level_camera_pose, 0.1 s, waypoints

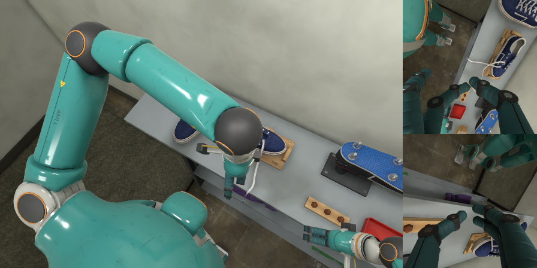R 243 786 34, -41 88 22, -89 -44 9, 9, tips 0 -14 146, 12 12 147, -12 12 146. L 31 561 174, 4 100 7, 23 -8 97, 30, tips 0 8 144, 12 -72 147, -12 -6 145. Base. Camera 1693, -9 90 42, 99 10 0
R561697258459588522411456509009t500500500i500500500m500500500 L508640293504600507523492597030t500500500i500500500m500500500 B500500500

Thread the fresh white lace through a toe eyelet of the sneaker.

R561697258459588522411456510010i500499500 L506664295500600498523502597029m500501500
